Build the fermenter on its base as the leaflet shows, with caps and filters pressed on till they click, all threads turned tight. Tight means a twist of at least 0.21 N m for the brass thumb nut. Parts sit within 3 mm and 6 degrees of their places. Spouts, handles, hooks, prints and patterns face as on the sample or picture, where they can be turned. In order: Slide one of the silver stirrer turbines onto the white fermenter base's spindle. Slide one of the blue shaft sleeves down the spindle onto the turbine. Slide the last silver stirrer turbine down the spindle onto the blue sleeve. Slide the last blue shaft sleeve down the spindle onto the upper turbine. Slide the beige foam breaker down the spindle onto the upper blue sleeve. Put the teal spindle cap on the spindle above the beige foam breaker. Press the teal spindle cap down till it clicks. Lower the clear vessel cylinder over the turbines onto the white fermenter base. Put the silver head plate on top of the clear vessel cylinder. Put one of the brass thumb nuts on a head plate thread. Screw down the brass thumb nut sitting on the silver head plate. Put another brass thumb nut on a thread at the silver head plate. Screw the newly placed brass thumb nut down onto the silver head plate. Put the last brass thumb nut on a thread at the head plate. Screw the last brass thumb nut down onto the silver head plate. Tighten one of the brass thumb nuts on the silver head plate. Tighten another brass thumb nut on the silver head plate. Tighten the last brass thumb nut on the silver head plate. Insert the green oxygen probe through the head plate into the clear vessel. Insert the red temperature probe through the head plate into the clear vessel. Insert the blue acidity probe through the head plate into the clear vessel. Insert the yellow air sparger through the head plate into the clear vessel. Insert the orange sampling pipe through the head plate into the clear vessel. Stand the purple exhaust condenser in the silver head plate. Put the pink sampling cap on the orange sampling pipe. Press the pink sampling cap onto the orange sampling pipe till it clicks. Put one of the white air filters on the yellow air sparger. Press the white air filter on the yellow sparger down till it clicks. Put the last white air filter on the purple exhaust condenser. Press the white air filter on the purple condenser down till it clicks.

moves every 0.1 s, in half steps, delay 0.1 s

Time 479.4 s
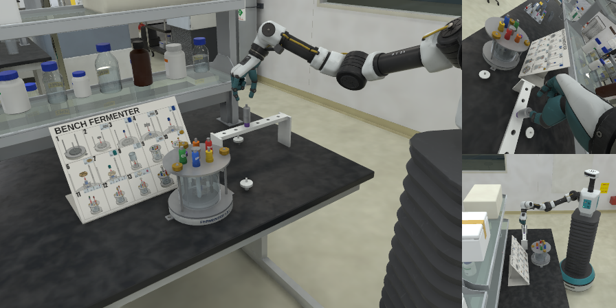C529 R507620577500600500410500457023t514520624i515573625m507544574r490540566l478539559e595592553

hold
hold
hold
hold
R503514498
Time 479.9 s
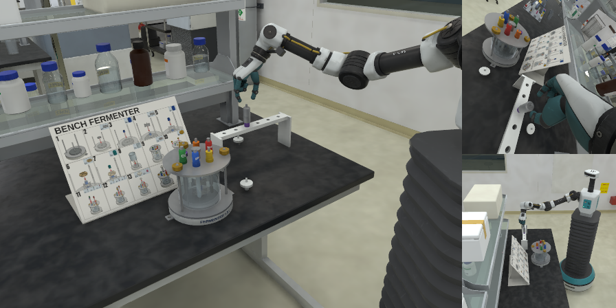C529 R507622578500600500410500457023t514520624i515573625m506544574r490540566l478539559e596592553

R503530498
R505542497
R502540496
R502536496
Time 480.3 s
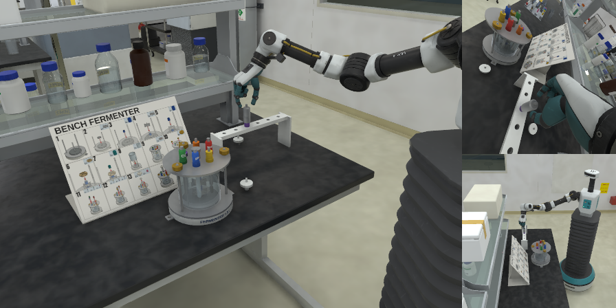C529 R508629578500600500410500457023t514520624i515573625m507544574r490540566l478539559e597595552

R502526496
R503512498
hold
R503496498
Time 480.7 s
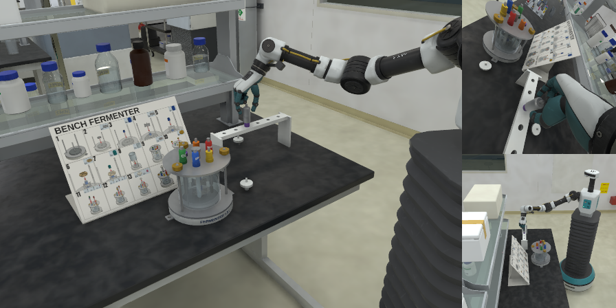C529 R508633578500600500410500457023t514520624i515573625m507544574r490540566l478539559e597596551

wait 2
Rt501504500i500496500
hold
Ri500496500
Rt500503500i499496500
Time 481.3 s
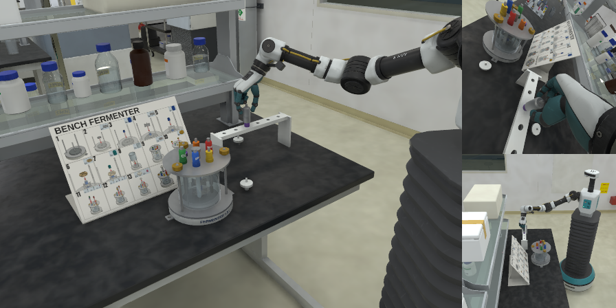C529 R508633578500600500410500457017t515524624i515569625m507544574r490540566l478539559e597596552

Ri500496500
Rt500503500i500496500
Rt500503500i500495500
Rt500503500i500495500
